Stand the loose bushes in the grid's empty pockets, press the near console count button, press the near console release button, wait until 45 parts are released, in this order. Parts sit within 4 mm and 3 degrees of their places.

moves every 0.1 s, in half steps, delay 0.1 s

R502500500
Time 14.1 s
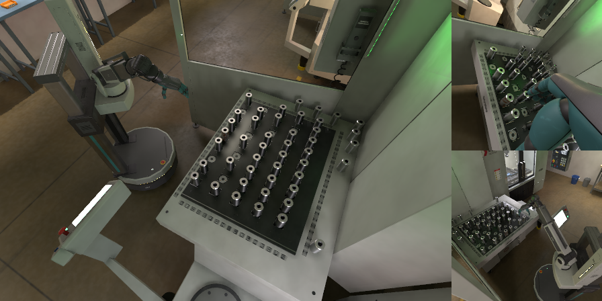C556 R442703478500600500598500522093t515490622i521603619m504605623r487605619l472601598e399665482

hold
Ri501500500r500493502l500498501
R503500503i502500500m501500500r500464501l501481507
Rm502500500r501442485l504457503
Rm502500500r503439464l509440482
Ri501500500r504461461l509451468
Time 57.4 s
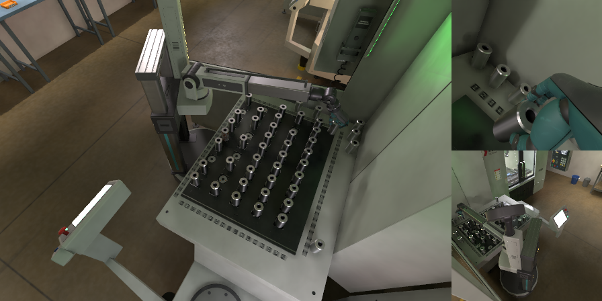C556 R666760469500600500592501462040t515517622i524573623m506572623r492528565l483531557e615712484

B475529421
B477528424
B478525429
R502494500 B479523434
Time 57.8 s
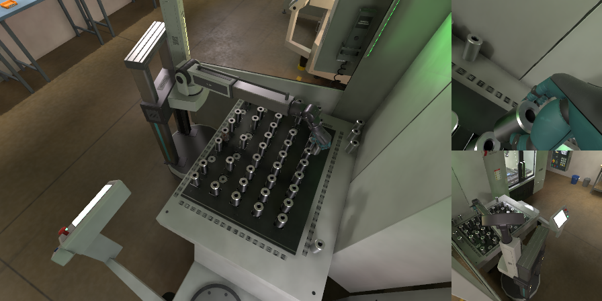C556 R631760433500600500581500442040t515517622i524573623m506572623r492528565l483531557e585712460

B482520442
B485517453
B488513465
B492508477
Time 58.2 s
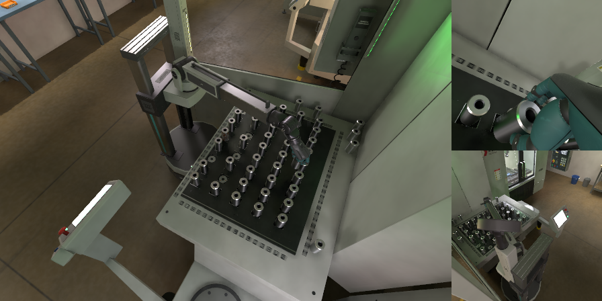C556 R600760412500600501570500429040t515517622i524573623m506572623r492528565l483531557e560712446

B497503490
hold
hold
hold
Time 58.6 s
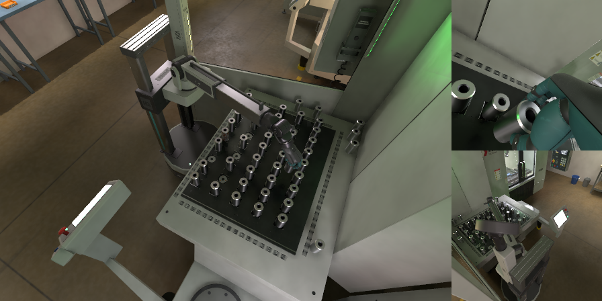C556 R592760408500600501567500426040t515517622i524573623m506572623r492528565l483531557e553712444

hold
R468490513500496500500
R437490522500492500500
R410490532500490500500
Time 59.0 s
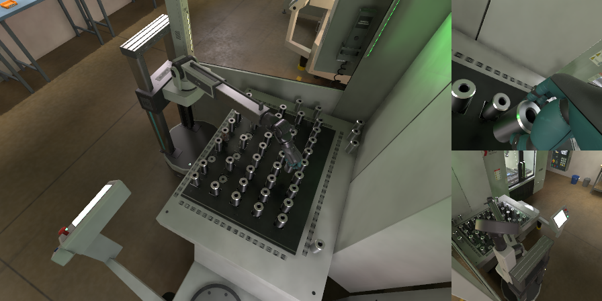C556 R590760409500600500568500427040t515517622i524573623m506572623r492528565l483531557e551712445

R399490536500488500500
R395492537500488500500
R395492537502488500500
R392492538502486500500
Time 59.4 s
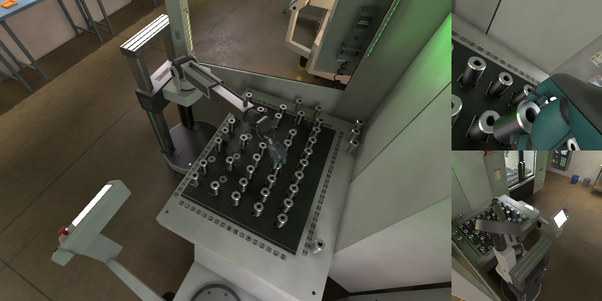C556 R570760415500600500574499432040t515517622i524573623m506572623r492528565l483531557e531712451

R392492538502486500500
R392494538501486502500
R397492537501488502500
R397492537500488500500
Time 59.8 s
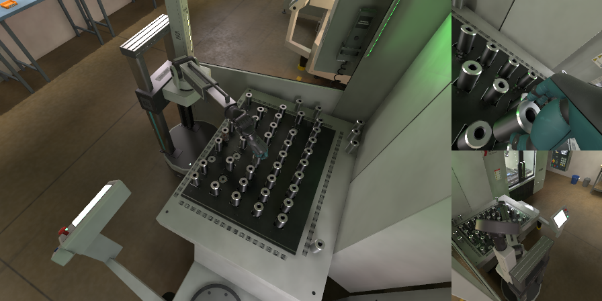C556 R547760423500600500580500440040t515517622i524573623m506572623r492528565l483531557e509713458

R394492539500486500500
R395494537501486502500
R397494537501488502500
R395494537502488500500
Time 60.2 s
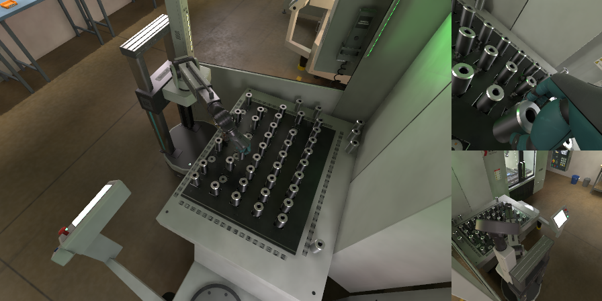C556 R525759431501600499585499448040t515517622i524573623m506572623r492528565l483531557e488713465

R395494537502486500500
R395496537501486502500
R399500536501488502500
R403518535501488502500
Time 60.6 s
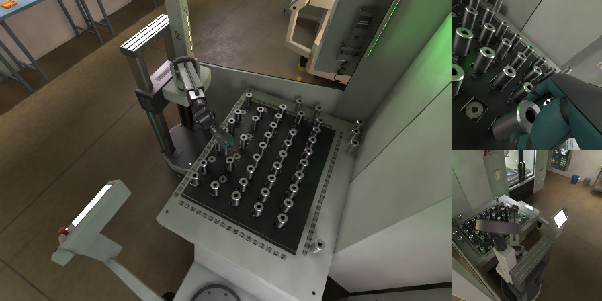C556 R503760438501600499590499456040t515517622i524573623m506572623r492528565l483531557e468714471

R415538529502488500500
R444560520
R473570510501496502500
R493562504
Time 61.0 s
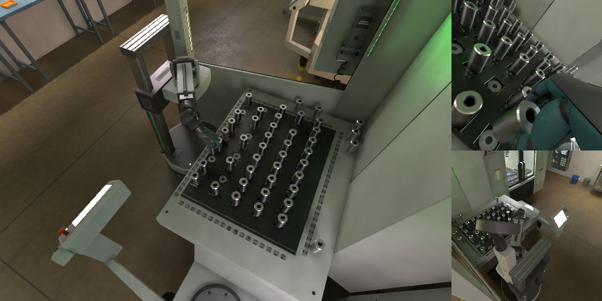C556 R485768444501600499593499463040t515517622i524573623m506572623r492528565l483531557e453721476

R500542500
R502520500
hold
hold
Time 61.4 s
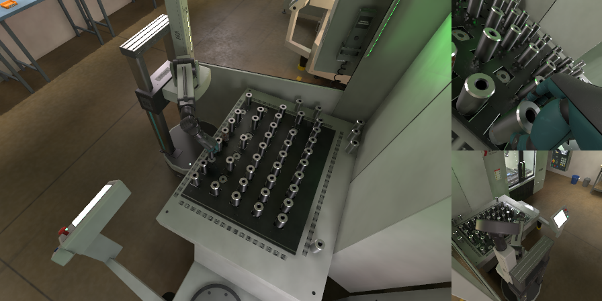C556 R484780445500600500593500464040t515517622i524573623m506572623r492528565l483531557e452730476

hold
R503498497
R502504492
R502508492
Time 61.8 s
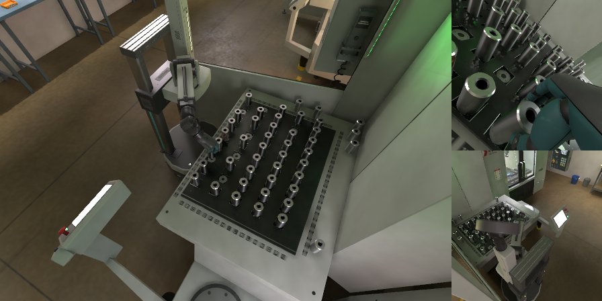C556 R484780445500600500593500464040t515517622i524573623m506572623r492528565l483531557e453730476

R503508497
R502510499
R502510499
R502510499
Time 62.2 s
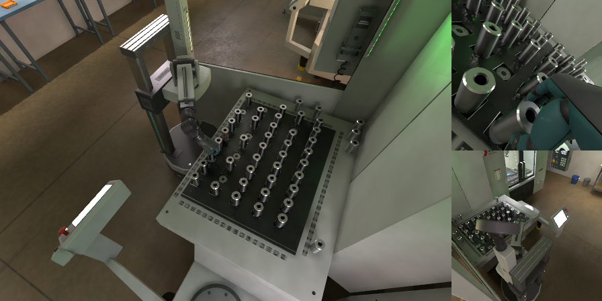C556 R484783443500600500593500464040t515517622i524573623m506572623r492528565l483531557e453733475

R502508500t503533488m501485495
R502508500
R502506500
R502502500
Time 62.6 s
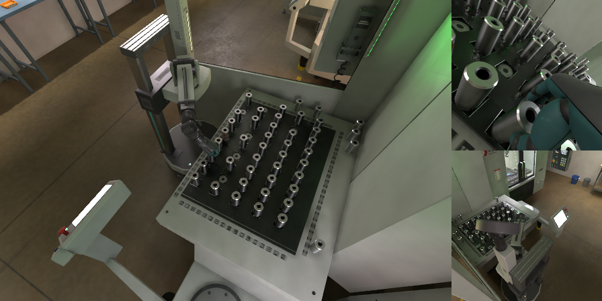C556 R484787443500600500593500464040t515517622i524573623m507572623r492528565l483531557e453736475

R502504500t502525493i497486497m499488496
R502504500t501509498i499495499m500496499r500500499
R502504500t500499500i500501500m500501500r500500501
Rr499500500
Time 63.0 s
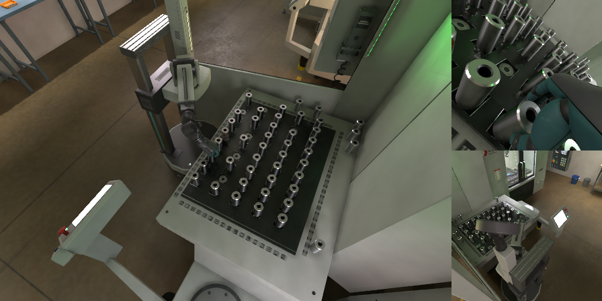C556 R484788443500600500593500464041t515517622i524573623m507573623r492528565l483531557e453737475

Rt500499500i500501500m500501500r500500499
Ri500501500m500501500r500500499
Rt500498500i500503500m500503500
Rt500495500i500506500m500507500r500500503l500500503
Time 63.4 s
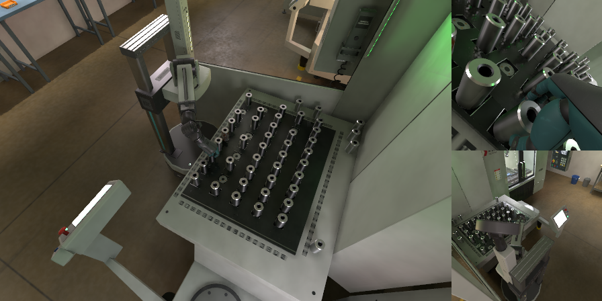C556 R484788443500600500593500464045t515515622i524575623m507575623r492528565l483531557e453737475

Rt500493500i500509500m500509500r500500505l499500505
Ri499509500m500509500r499502508l499501510
Rt500498500r499502507l499501506
Rr499502506l500501505
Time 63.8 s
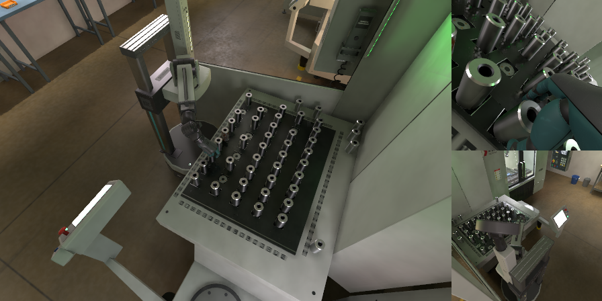C556 R484789443500600500593500464062t515508622i524585623m507585623r492529572l482531564e453737475

R502480499t500501500m499501500
R502448499r500501503l500501505
R513424505t500501500l500501502
R530414511t501500500l500501502
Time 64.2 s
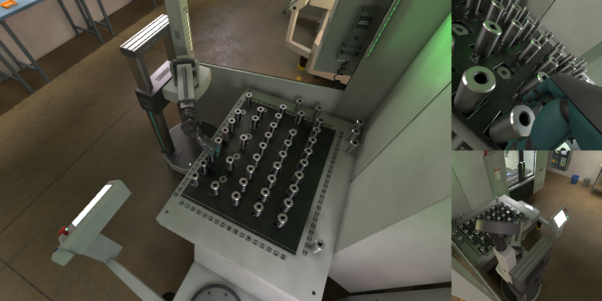C556 R484781443500600500593500464063t515508622i524587623m506586623r491531577l482532568e453733475

R559428522500498500500t500499500i500501500m500502500l500500501
R587456533502494500500l500500502
R602480540502494500500i500501500l500500501
R605494541500494498500t500499500l500500501
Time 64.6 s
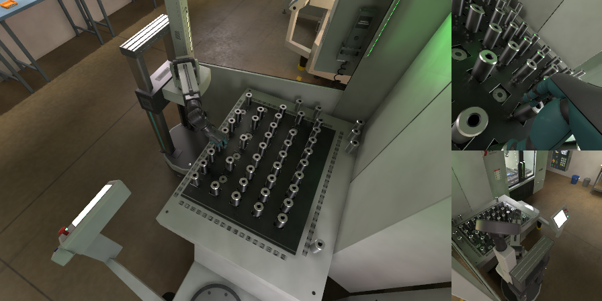C556 R498769449499600500594501466065t515508622i524588623m506588623r491531578l482532570e462722478

R605500543500494498500
R604500545500494498500
R604500549500494498500
R601502552500494498500
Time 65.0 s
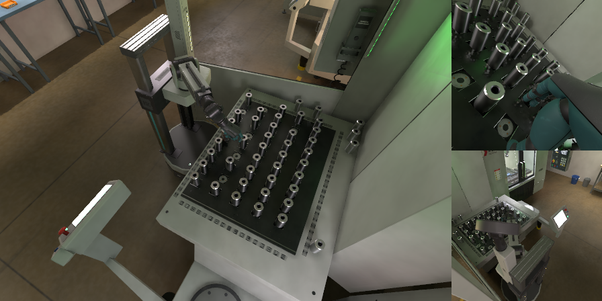C556 R519768459499600500595501470066t515507622i524588623m506588623r491531578l482532570e479721485

R597502558500494498500
R596500562500494498500
R594500565500496498500
R593502567500496498500
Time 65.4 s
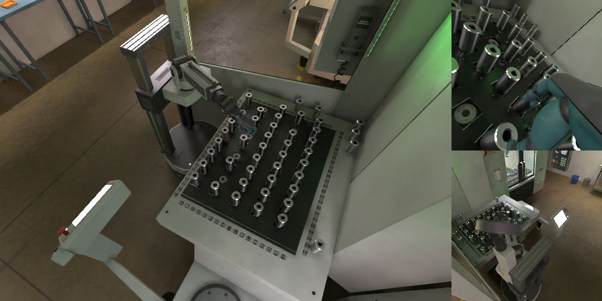C556 R539768471500600500596500474066t515507622i524588623m506588623r491531578l482532570e495721493

R591502567500494498500
R591500567500494498500
R591500567500494498500
R591500567500494498500
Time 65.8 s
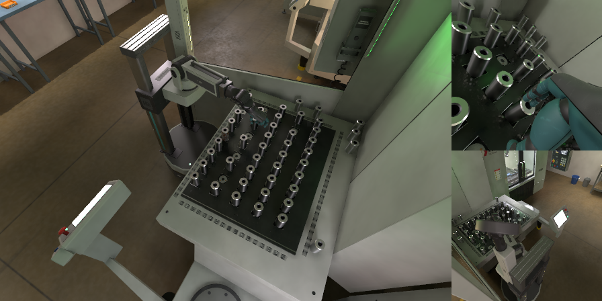C556 R558768486500600500597500477066t515507622i524588623m506588623r491531578l482532570e510721504

R592502565502494499500
R593502567502494499500
R591500567500494500500
R591500567500494500500
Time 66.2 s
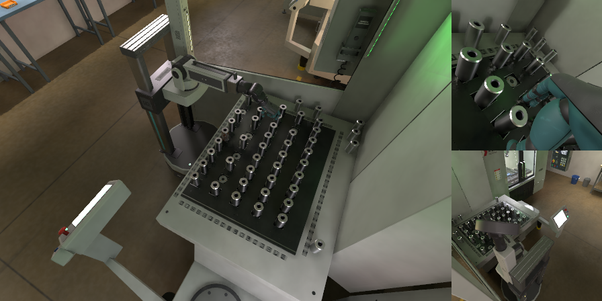C556 R577768501500600500598500481066t515507622i524588623m506588623r491531578l482532570e526721514

R591500567500494498500
R590500564500494498500
R590500564500494498500
R590500564500494498500
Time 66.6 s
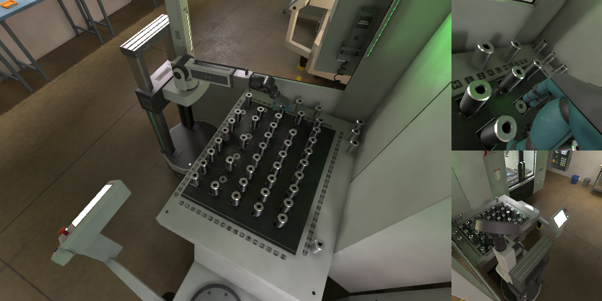C556 R597768515499600500599501486066t515507622i524588623m506588623r491531578l482532570e544720524

R588500564502494499500
R589500566502494499500
R589500566
R590500564500496498500
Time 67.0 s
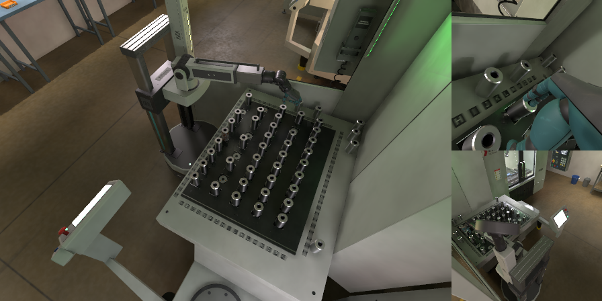C556 R615768530499600500599501490066t515507622i524588623m506588623r491531578l482532570e561720534

R586504561500494498500
R579506558500494498500
R562512543500496498500
R542520530
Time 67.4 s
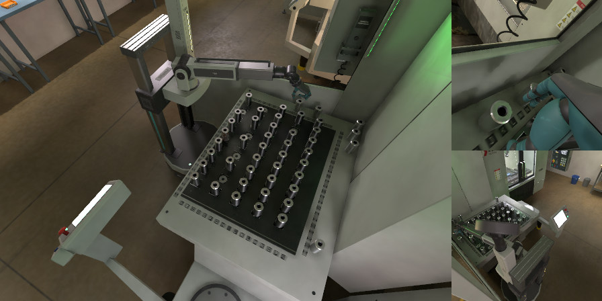C556 R633769544500600500600500493066t515507622i524588623m506588623r491531578l482532570e579721544

R525518516500498498500
R509508504
hold
hold
